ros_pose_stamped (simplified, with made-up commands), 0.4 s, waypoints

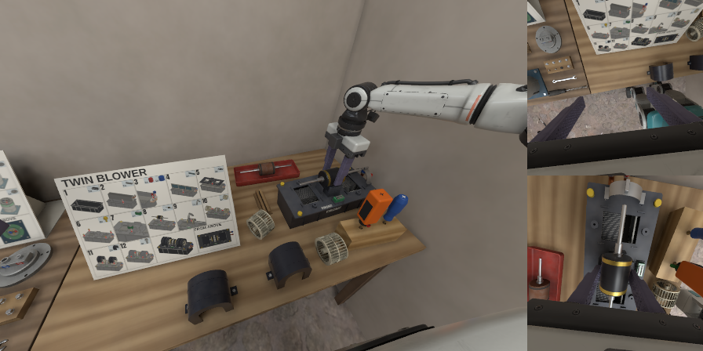R 530 -362 158, 0 2 -100, -100 -6 0, 59. L 330 320 387, 0 0 -100, 0 -100 0, 128. Base. Camera 152 -21 562, 72 -19 -67, -25 -97 0
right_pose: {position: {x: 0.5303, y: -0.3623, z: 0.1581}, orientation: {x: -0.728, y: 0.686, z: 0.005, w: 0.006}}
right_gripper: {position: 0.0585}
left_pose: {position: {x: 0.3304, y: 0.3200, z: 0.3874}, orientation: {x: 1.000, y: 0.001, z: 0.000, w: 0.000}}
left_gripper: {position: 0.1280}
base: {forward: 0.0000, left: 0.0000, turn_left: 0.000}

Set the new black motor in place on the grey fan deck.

right_pose: {position: {x: 0.5300, y: -0.3612, z: 0.1517}, orientation: {x: -0.728, y: 0.686, z: 0.005, w: 0.007}}
right_gripper: {position: 0.0486}
left_pose: {position: {x: 0.3301, y: 0.3197, z: 0.3879}, orientation: {x: 1.000, y: 0.001, z: 0.000, w: 0.000}}
base: {forward: 0.0001, left: 0.0000, turn_left: 0.000}
